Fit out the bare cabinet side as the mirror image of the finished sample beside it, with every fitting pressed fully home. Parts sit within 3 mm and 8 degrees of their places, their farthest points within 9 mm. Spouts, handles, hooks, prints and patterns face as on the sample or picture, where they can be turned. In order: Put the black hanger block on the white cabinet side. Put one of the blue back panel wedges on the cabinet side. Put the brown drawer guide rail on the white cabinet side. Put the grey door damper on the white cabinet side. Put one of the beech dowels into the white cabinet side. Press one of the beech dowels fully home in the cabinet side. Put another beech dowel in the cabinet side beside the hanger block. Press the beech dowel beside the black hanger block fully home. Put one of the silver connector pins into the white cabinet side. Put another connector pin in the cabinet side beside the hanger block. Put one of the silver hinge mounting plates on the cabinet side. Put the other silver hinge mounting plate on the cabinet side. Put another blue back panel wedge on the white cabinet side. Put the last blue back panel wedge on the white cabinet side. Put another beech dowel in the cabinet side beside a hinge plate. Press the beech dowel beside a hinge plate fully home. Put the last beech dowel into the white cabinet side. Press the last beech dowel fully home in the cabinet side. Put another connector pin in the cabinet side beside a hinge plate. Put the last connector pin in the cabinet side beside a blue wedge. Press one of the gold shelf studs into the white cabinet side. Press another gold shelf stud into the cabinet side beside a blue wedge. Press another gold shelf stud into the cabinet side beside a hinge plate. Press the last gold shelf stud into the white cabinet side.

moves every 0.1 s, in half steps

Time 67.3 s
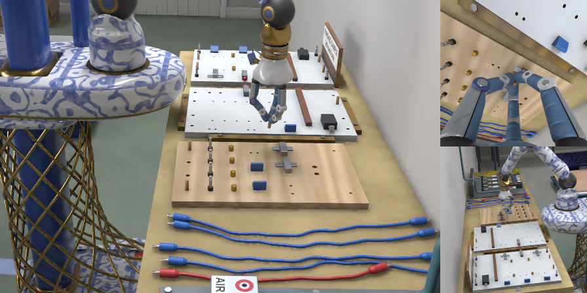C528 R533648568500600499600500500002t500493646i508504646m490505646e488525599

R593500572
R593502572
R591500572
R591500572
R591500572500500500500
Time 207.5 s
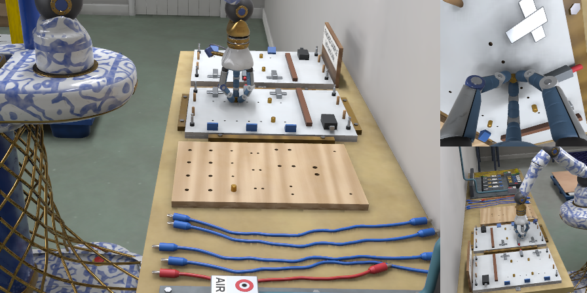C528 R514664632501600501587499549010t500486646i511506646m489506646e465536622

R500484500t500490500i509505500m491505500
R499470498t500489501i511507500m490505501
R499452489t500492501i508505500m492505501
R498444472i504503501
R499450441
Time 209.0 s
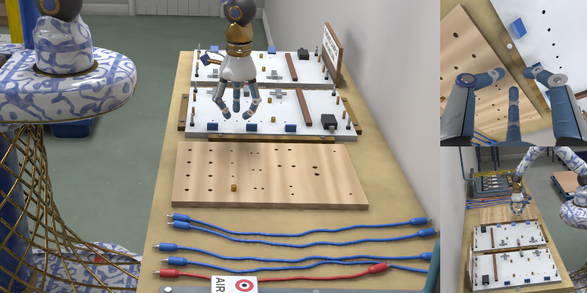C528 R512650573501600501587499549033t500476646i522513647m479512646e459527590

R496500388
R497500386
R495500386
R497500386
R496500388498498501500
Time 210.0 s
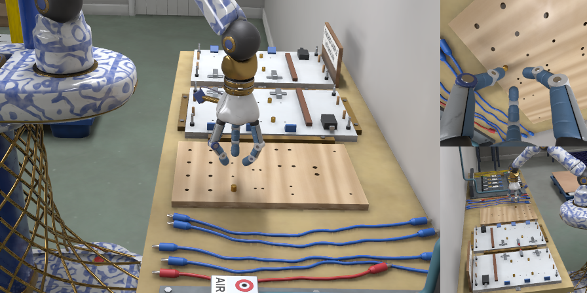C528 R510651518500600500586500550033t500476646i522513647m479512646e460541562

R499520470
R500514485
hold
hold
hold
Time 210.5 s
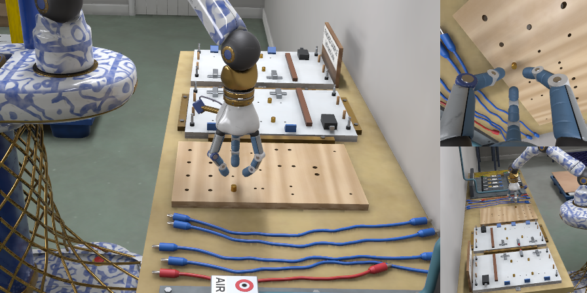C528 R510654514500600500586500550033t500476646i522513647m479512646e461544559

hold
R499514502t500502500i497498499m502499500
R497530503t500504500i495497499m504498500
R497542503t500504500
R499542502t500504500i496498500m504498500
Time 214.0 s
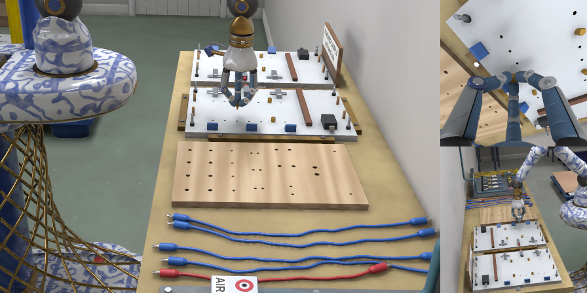C528 R513654599499600500587501549006t500489646i510505646m491505646e461529604

R501526511
R499514502
Ri484492490m515490490
R501500498
hold
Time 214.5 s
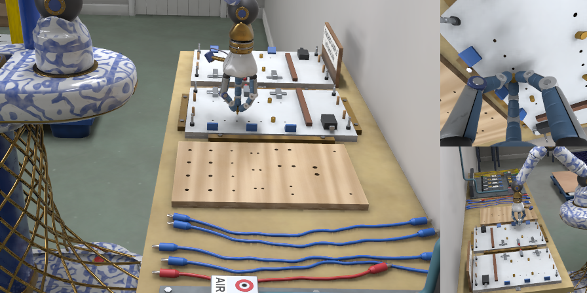C528 R514657600499600500587500549006t500489646i510506646m491505646e463531604

hold
hold
R498512499499500498500
R498524499
R498524499
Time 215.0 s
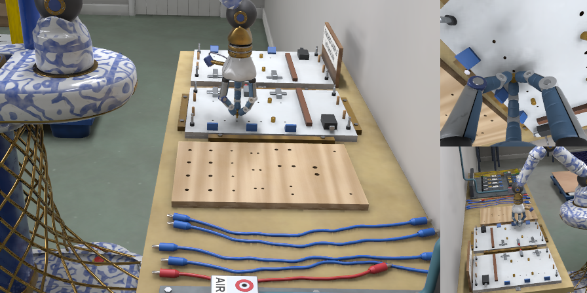C528 R513661600500600500587500549006t500489646i510506646m491505646e464532604

R500516500
R500512500
R500512500
hold
hold
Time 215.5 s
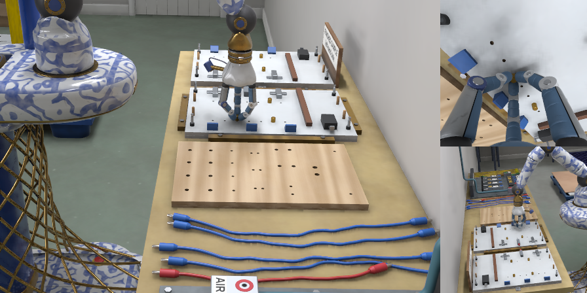C528 R513663600501600500587500549006t500489646i510506646m491505646e466534604

hold
hold
R500506500t500515491i481490487m518488487
R500512500t500518489i477487483m522486483
R500516500t500519488i476487482m523486482
R500518500t500519489
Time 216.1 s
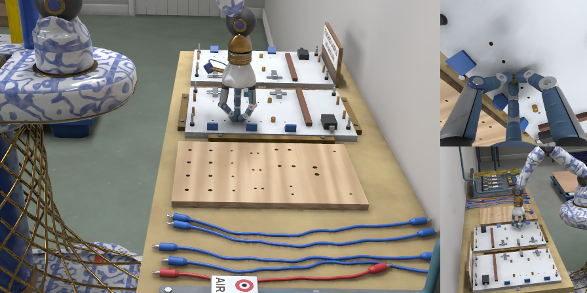C528 R513664600501600500587499549005t500489645i509506645m491505645e467535604

R500526500
R500530500
R500530500
hold
hold
R502512501t500509496i488492493m513492493
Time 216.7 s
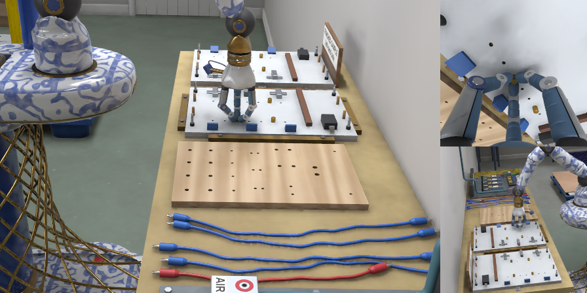C528 R513665600501600500587499549005t500490645i509506645m491505645e468535604

R502498501t500500501i499500500m501500500
R500498500t500499500i500501500m499500500
R500500500t500499499i501501500m499501500
R500500500i501501499m499501499
R500498500t500498499i502501499m498501499
R500486500t500490500i508505500m491505500
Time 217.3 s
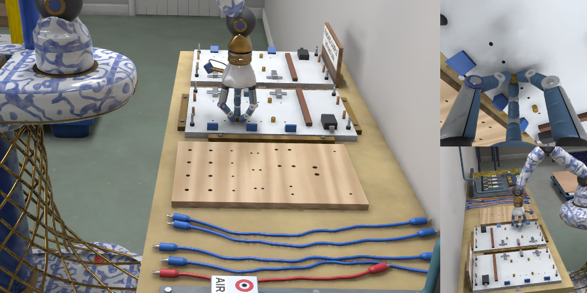C528 R513664600501600500587500549011t500486645i512507645m489507645e467535604

R500470500t500482501i513508501m486508501
R498450499t500483502i514508502m485509502
R496434501t500490501i510505501
R487418500i506503501
R475414501
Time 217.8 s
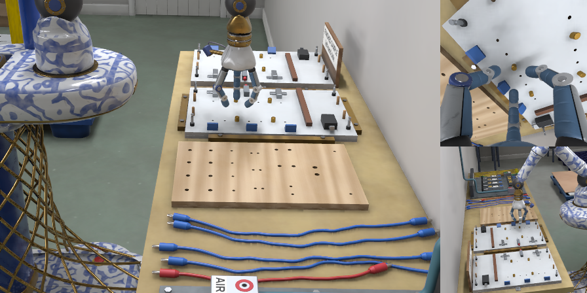C528 R512650600501600500587499549047t500468647i527516646m473516647e458526604

R460424500
R454442499
R456466499
R463484499
R477494499
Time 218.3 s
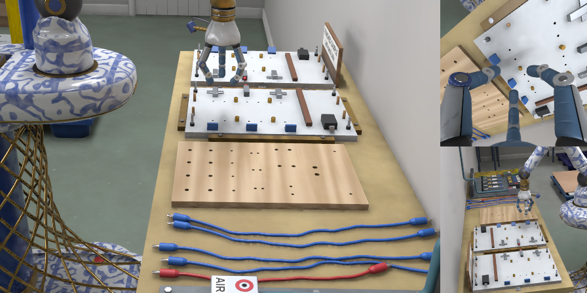C528 R502637600501600500587499549049t500468646i528516647m472516647e444517604

hold
hold
hold
hold
hold
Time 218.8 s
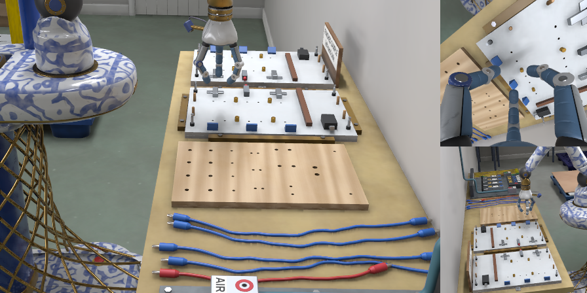C528 R501637600501600500587500549049t500468646i528516647m472516647e443516604

hold
hold
hold
hold
hold
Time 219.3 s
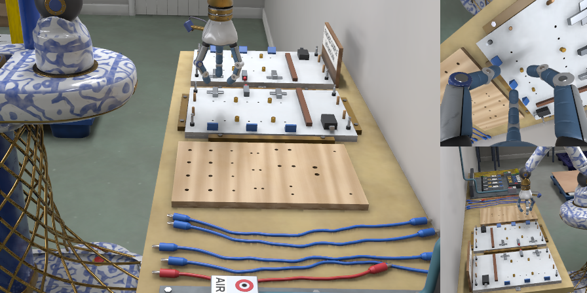C528 R501637600501600500587500549049t500468646i528516647m472516647e443516604

done
